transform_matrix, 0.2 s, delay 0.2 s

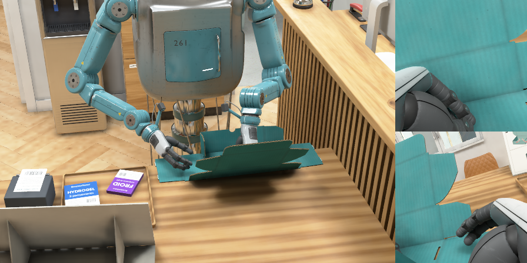R 442 -70 836, 22 86 -47, 97 -23 3, 60, tips 15 10 124, 21 85 126, 4 83 125. L 483 76 816, -4 -45 -89, -95 -26 18, 0, tips 14 -45 123, 21 -50 125, 4 -44 120. Base. Camera 2038 -297 1913, -84 14 -52, 17 99 -1
right matrix: 0.081 0.973 0.217 0.442 0.465 -0.229 0.855 -0.070 0.882 0.031 -0.471 0.836; gripper: 0.060; thumb: 0.015 0.010 0.124; index: 0.021 0.085 0.126; middle: 0.004 0.083 0.125
left matrix: 0.315 -0.948 -0.045 0.483 -0.854 -0.262 -0.450 0.076 0.415 0.180 -0.892 0.816; gripper: 0.000; thumb: 0.014 -0.045 0.123; index: 0.021 -0.050 0.125; middle: 0.004 -0.044 0.120
base: 0.000 0.000 0.000

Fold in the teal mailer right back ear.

right matrix: 0.084 0.973 0.217 0.526 0.466 -0.230 0.854 -0.109 0.881 0.030 -0.473 0.822; index: 0.021 0.084 0.125; middle: 0.004 0.084 0.125
left matrix: 0.324 -0.944 -0.057 0.479 -0.854 -0.266 -0.448 0.076 0.408 0.194 -0.892 0.802; thumb: 0.019 -0.071 0.109; index: 0.019 -0.030 0.115; middle: 0.005 -0.041 0.120
